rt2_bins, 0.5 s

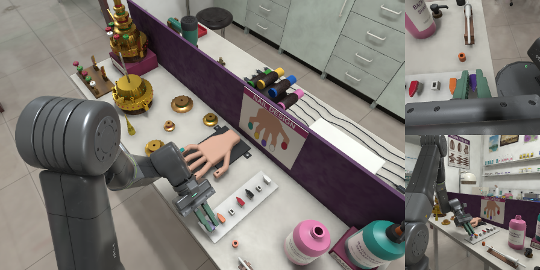R 410 -28 54, -19 -76 -62, -97 24 0, 12. Base. Camera 216 -161 792, 47 37 -80, 59 -81 -3

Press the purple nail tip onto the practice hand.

0 142 153 148 127 128 186 254 128 128 128
